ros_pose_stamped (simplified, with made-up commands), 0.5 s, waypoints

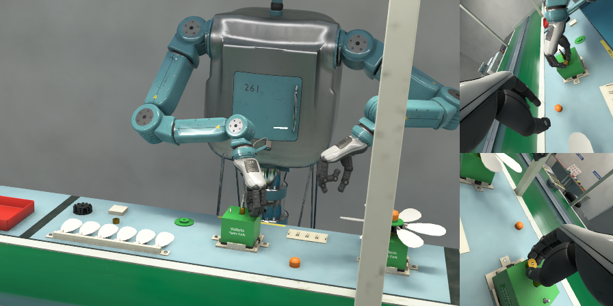R 372 28 99, -1 -1 -100, 86 51 -1, 11, tips 13 34 123, 24 61 125, 7 60 124. L 407 231 204, 1 0 -100, -47 88 0, 16, tips 15 -25 124, 16 -68 125, 7 -44 74. Base. Camera 2046 339 810, -93 -21 -31, -24 97 5
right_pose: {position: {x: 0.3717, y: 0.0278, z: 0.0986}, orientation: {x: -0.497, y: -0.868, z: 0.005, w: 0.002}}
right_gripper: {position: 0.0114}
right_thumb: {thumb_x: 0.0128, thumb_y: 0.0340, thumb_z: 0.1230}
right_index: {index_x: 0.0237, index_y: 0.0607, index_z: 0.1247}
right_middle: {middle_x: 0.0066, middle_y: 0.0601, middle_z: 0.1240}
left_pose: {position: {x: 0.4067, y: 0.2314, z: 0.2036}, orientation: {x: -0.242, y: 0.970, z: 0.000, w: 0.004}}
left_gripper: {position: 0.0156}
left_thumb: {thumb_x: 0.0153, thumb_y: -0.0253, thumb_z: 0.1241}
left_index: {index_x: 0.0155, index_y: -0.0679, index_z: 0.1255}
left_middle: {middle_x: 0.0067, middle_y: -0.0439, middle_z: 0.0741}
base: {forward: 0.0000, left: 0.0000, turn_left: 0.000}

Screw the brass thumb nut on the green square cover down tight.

right_pose: {position: {x: 0.3718, y: 0.0277, z: 0.0987}, orientation: {x: -0.845, y: -0.535, z: 0.003, w: 0.000}}
right_gripper: {position: 0.0000}
right_thumb: {thumb_x: 0.0175, thumb_y: 0.0488, thumb_z: 0.1190}
right_index: {index_x: 0.0227, index_y: 0.0541, index_z: 0.1227}
right_middle: {middle_x: 0.0054, middle_y: 0.0540, middle_z: 0.1221}
left_pose: {position: {x: 0.4069, y: 0.2315, z: 0.2035}, orientation: {x: -0.242, y: 0.970, z: -0.001, w: 0.004}}
left_gripper: {position: 0.0150}
left_thumb: {thumb_x: 0.0152, thumb_y: -0.0254, thumb_z: 0.1240}
left_index: {index_x: 0.0155, index_y: -0.0677, index_z: 0.1255}
left_middle: {middle_x: 0.0066, middle_y: -0.0440, middle_z: 0.0742}
